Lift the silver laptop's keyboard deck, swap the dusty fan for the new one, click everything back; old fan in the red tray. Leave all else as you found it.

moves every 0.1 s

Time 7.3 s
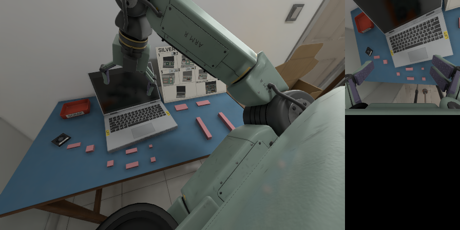C544 R460555340463591521593535513120e553547295 E462544

R471480528507508519500e499503503
R470475531507508521500e499503503
R471470532508508523500e499503503
R472465533509508524500e500504503
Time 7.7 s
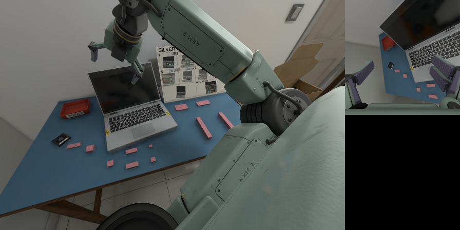C544 R448544352442574534580559508120e552547297 E462544

R473461534509507526500e499503503
R475456533509506527500e499503503
R479450533510506529500e499504504
R484445531511506530500e499504504
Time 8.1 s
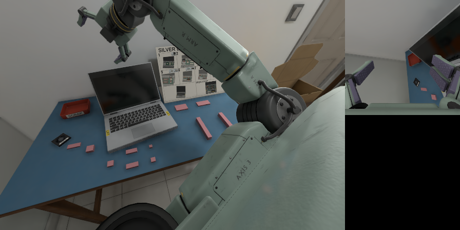C544 R437526366423543548553584510120e551548299 E462544

R489443527511505529500e498504504
R493440523511503530500e498504504
R498438519512501531500e498503504
R504437515512500531500e498503504
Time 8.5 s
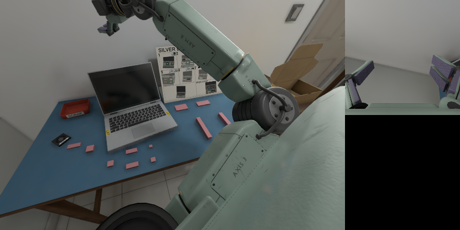C544 R434501377416499555514596523120e550549301 E462544

R510439509513499530500e497502504
R514438504514497530500
R518441499515496529500e495499505
R520446497516495527500e494494503
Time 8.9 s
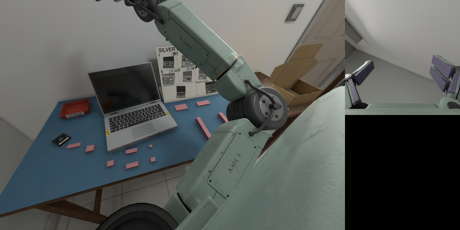C544 R439476378423456547474588540120e547550304 E462544

R521450493518493524500e491492505
R517458485519490520500e488492507
R516466479520489517500e487496509
R512475474521487513500e486497510
